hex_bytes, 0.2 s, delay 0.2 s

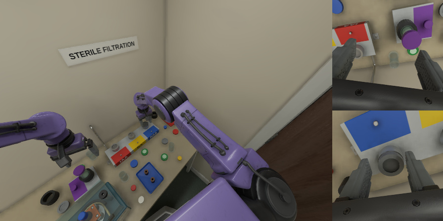R -142 600 508, -1 100 1, -82 0 -58, 55. L -349 463 202, 0 100 0, -90 0 -43, 94. Base. Camera 695, 0 69 73, 100 0 0

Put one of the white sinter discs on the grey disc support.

9726287FA8137DB9DD7CD800800800800800800000800800800
